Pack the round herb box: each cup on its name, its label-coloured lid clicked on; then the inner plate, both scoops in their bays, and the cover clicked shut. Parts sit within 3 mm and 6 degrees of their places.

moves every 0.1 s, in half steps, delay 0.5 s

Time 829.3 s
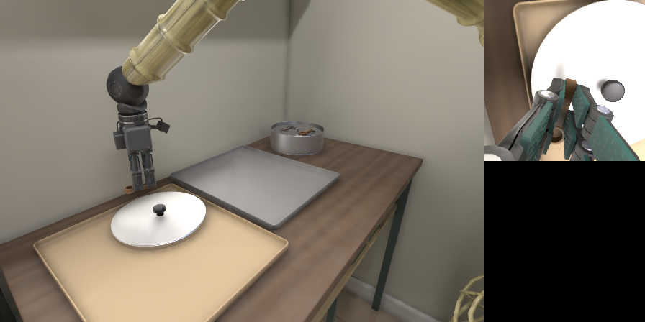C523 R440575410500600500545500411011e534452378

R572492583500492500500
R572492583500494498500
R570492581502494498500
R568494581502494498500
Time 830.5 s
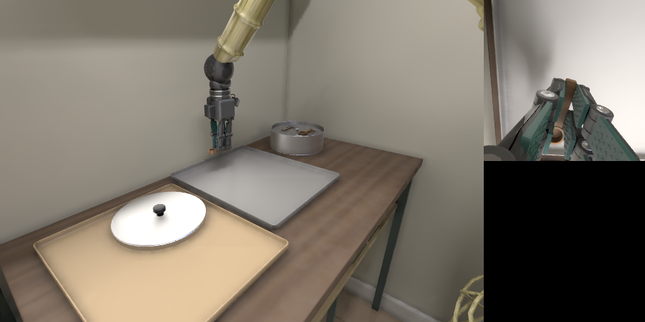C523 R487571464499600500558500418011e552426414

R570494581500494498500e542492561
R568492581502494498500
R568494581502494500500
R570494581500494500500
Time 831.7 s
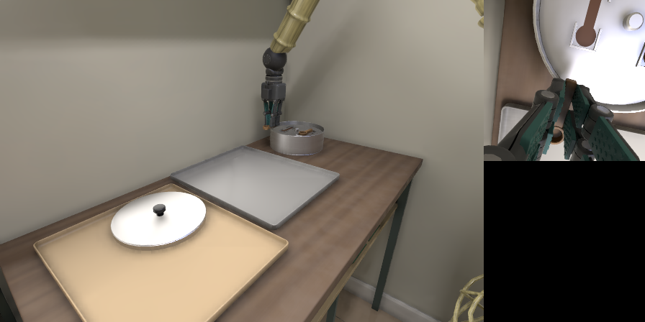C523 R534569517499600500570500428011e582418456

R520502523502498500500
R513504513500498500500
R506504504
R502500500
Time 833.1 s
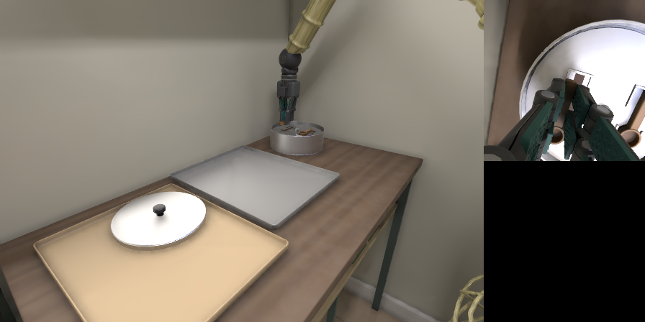C523 R550570535500600500573500432011e594421470

R510524495
R506522496
R502516498
R502512498
R502508498
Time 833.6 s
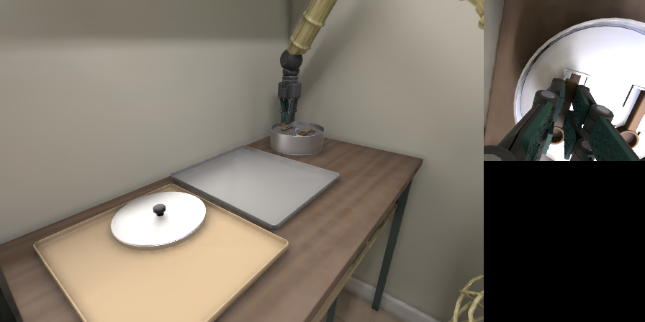C523 R551572534500600500573500432011e595421470

R500506498
hold
hold
R500500500500500500500
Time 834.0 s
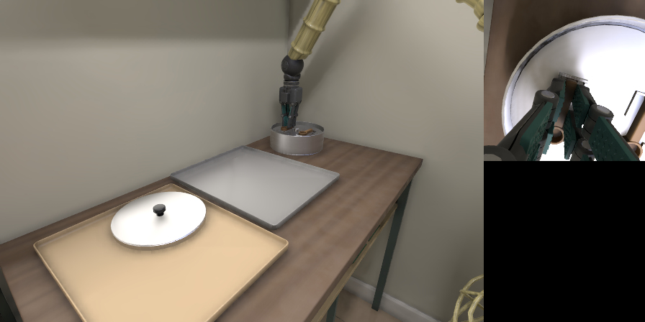C523 R552576534500600500573500432011e594423472

hold
hold
hold
hold
hold
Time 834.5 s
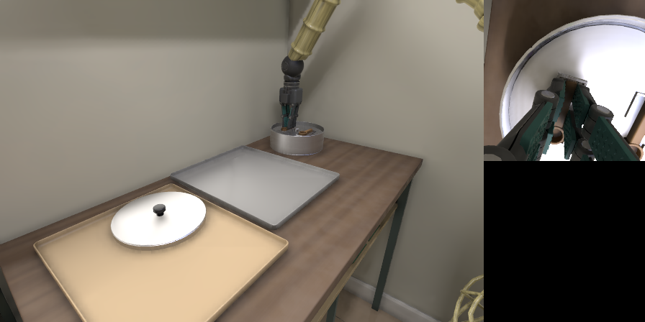C523 R552577534500600500573500432011e593424472

hold
hold
R500498498500500500510
R500498498500500500509
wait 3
R500488498
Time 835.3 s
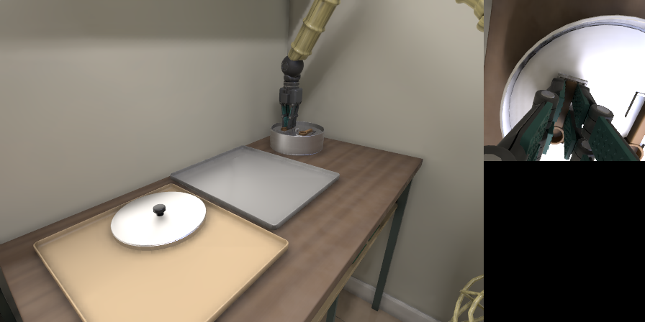C523 R552577534500600500573500432011e593424472

R495478492
R480472469
R462474445
R445478424
R438486413
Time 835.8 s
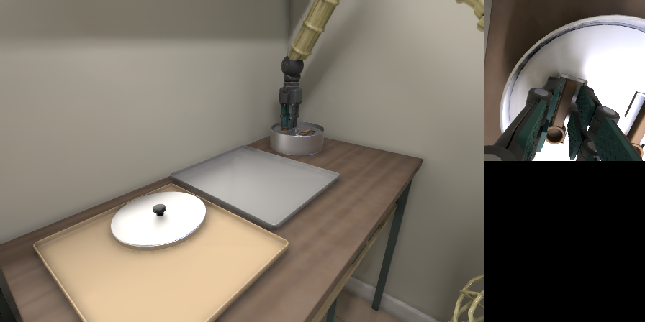C523 R552576534500600500573500432020e593424471

R436492409
R436498409e461490449
R436500411e463494451
R436500411498498500524e462496447
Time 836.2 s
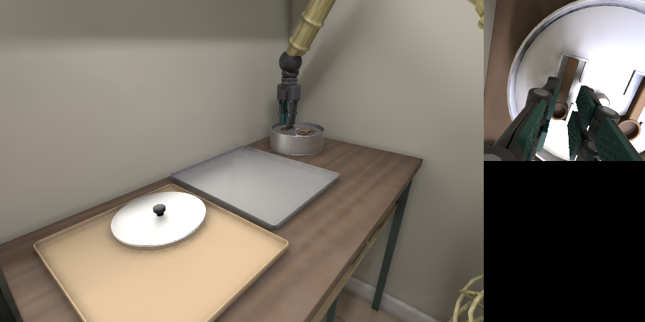C523 R548572528500600500573500432020e591420466

R434500409
R436502409
R436504409
R436504409
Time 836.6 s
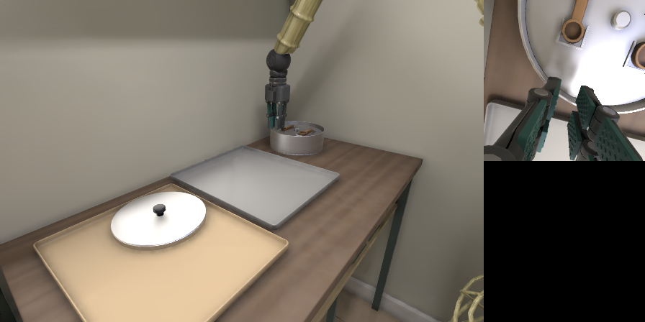C523 R534570509500600501573500432020e581417453

R436504411
R436504411
R436506411
R436506411e470512446
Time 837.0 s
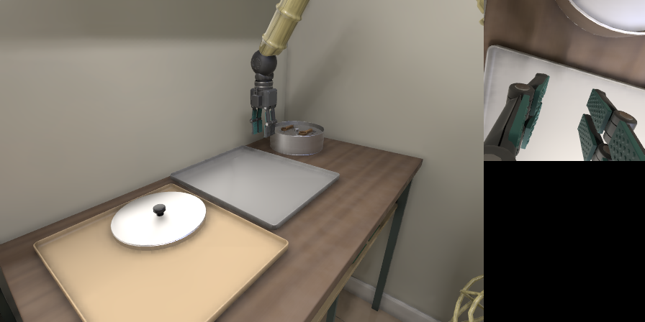C523 R519570490501600500574500432044e572416440

R436506409
R436506411
R436506411
R436506409
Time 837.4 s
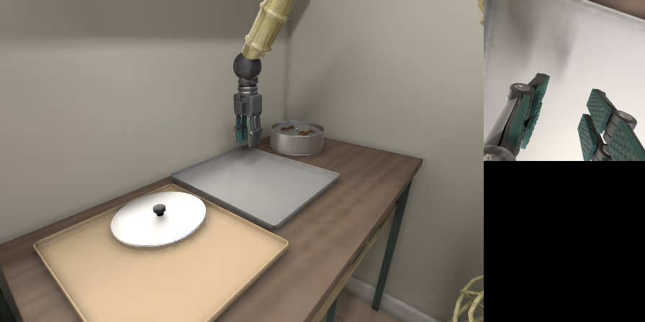C523 R505571471501600500574500432044e562418426

R436506411
R436508411
R436508411
R436508411
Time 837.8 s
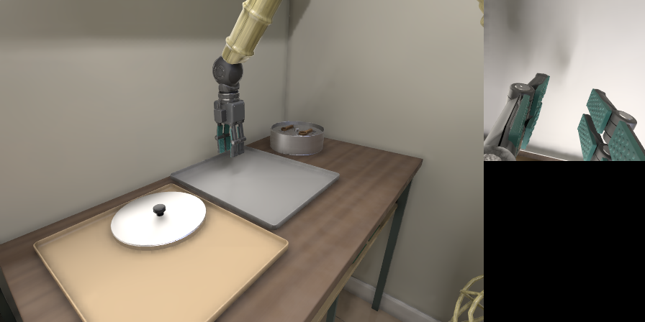C523 R490573452501600500574500432044e555422412

R436508411e477532450
R438510413
R440510416
R443512420
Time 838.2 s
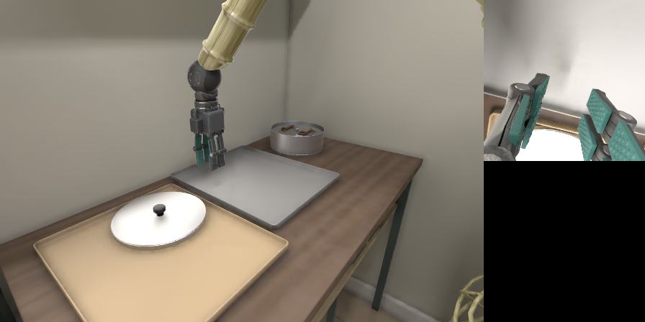C523 R476574433501600500574500432044e548427397

R451512430
R462512447500498502500
R476512466
R485510479
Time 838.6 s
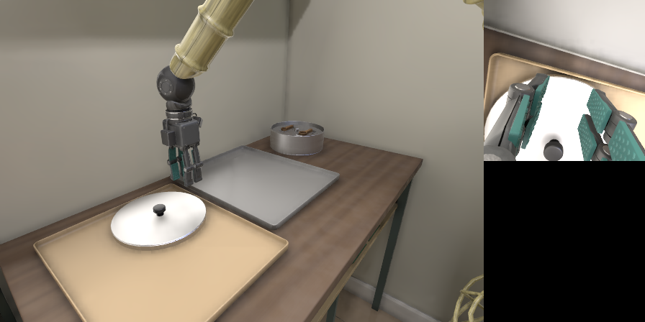C523 R461576414501600500574500432044e543435385

R495506492498500500500
hold
hold
hold
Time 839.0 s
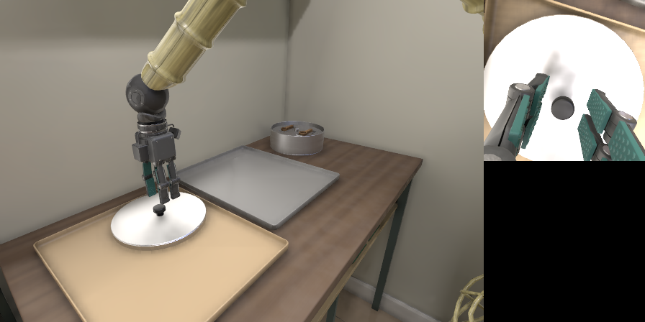C523 R450579399500600501574500433044e539443376

R500506498
R500518498
R500528498
R500530498
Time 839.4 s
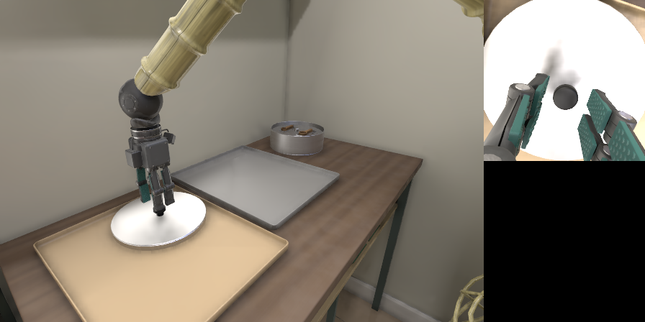C523 R448580396500600500574500433044e537445375

R502524498
R502518498
R500508500
R500502500
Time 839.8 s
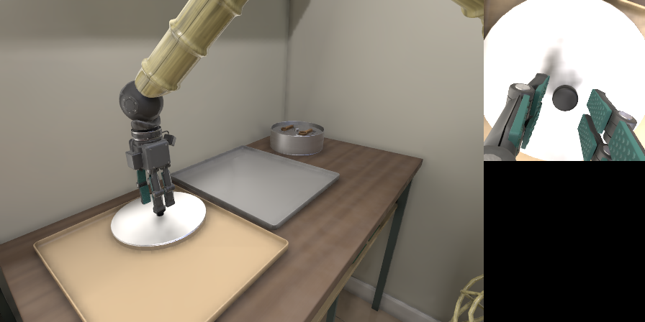C523 R448582396500600500574500433044e537446375

hold
R500498500500500500460
R500498500500500500460
R500500500500500500460
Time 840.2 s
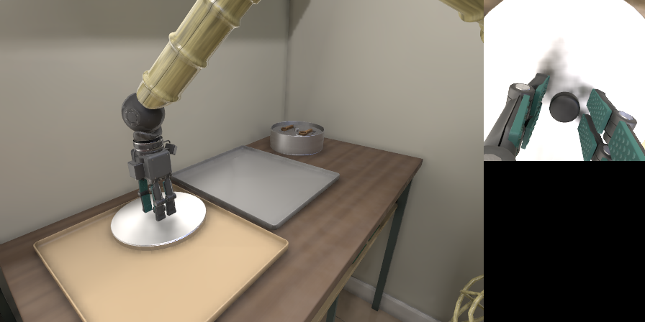C523 R448588396500600500574500433044e535450375

R500500500500500500471
hold
hold
hold
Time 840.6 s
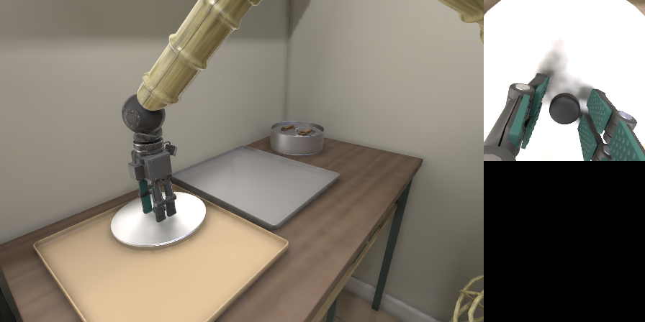C523 R448588396500600500574500433044e535450375

hold
R502488498
R504476502
R518462523
R539458547
R557462568
R566468581500500500500
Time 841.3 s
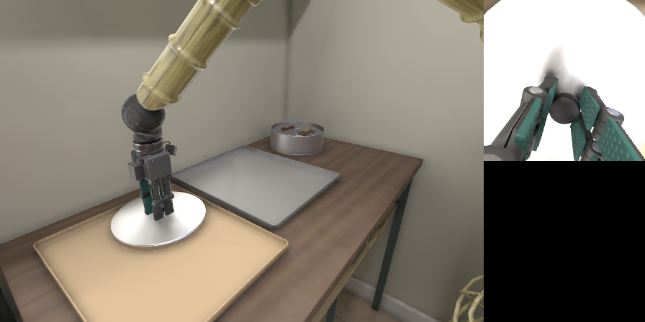C523 R448588396500600500574500433027e535450375

R570474583
R570476583e530452556
R570478585e530456560
R572480587e530460558
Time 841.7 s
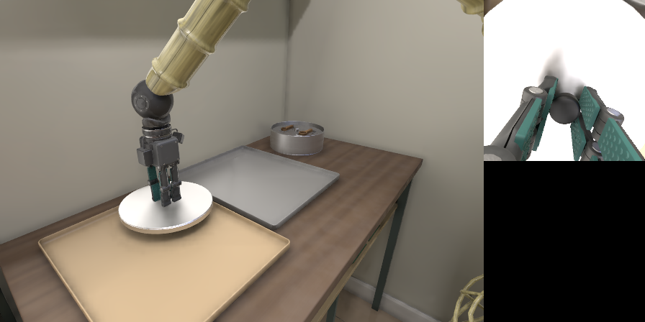C523 R454580403500600500574500433027e538443378

R570482585e530462556
R570484583e532466558
R572484585e534468561
R572484585e536472559
